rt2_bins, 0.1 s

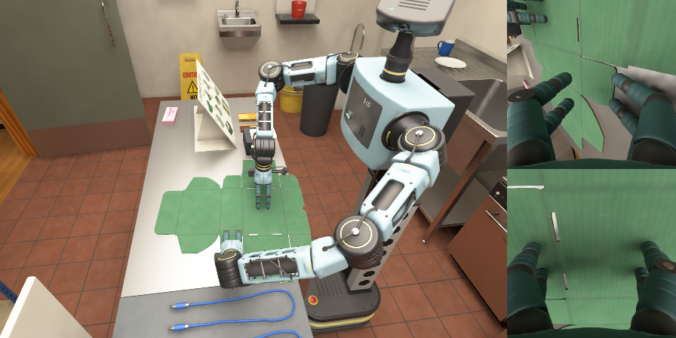R 393 -47 14, 0 0 -100, 9 100 0, 112, tips 19 -67 131, 19 66 131, -19 66 131, -19 -67 131. L 524 193 35, -7 -74 -67, 6 66 -75, 45, tips 18 31 131, 19 -31 131, -19 -31 131, -19 31 131. Base. Camera 548 727 834, -11 -74 -66, -99 13 2

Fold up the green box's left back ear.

0 128 128 128 128 128 128 0 128 128 128 128 128 128 128 128 128 128 128 128 128 126 128 128 128 128 151 128 128 128 128 128 128 128 128 128 128 128 128 128 128 128
